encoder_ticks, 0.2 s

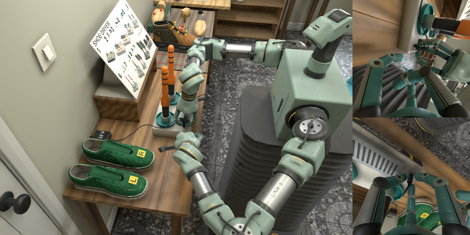R joints 83 13 -80 106 -142 124 134, 445 4 97, 7 0 -100, -6 100 0, 20, tips 0 -18 147, 16 9 146, -16 9 146. L joints 68 60 -77 122 -87 47 -8, 428 100 120, 11 -82 -57, 70 -35 63, 40, tips 0 -28 102, 25 -14 147, -24 -14 147. Torso joints 267. Base. Camera 369 772 951, 10 -67 -73, -99 -15 1
2988,2201,1138,3249,430,3460,3569,20,0,-18,147,16,9,146,-16,9,146,2825,2731,1171,3433,1063,2587,1962,40,0,-28,102,25,-14,147,-24,-14,147,267,0,0,2048

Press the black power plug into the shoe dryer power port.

2981,2201,1135,3249,425,3455,3571,20,0,-18,147,16,9,146,-16,10,146,2881,2754,1142,3509,902,2615,2300,41,0,-28,102,25,-15,146,-24,-14,147,267,0,0,2048
